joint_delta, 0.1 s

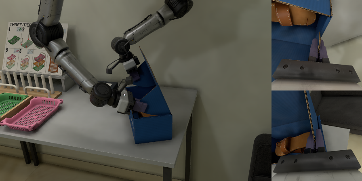R joints -25 24 -41 89 100 -36 -118, 96 -34 163, 7 92 -40, 100 -9 -2, 3. L joints -45 0 -64 79 -49 -84 171, -178 -15 174, 1 35 -94, -100 -2 -2, 2. Torso joints 695. Base. Camera 1073 -208 712, -89 14 -43, 17 98 -5

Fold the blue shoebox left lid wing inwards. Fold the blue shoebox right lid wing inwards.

R515486515455550442428498 L512468504441485479503526 B500500500
